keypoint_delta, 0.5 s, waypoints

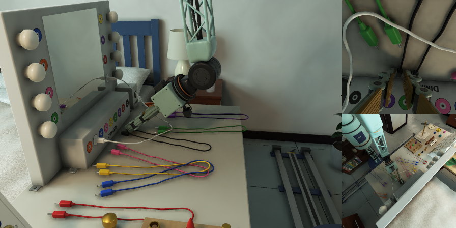R -143 450 923, -71 64 29, -38 0 -93, 21. Camera 479, -1 41 91, 100 2 0

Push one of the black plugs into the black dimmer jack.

R500499500493500480509500519
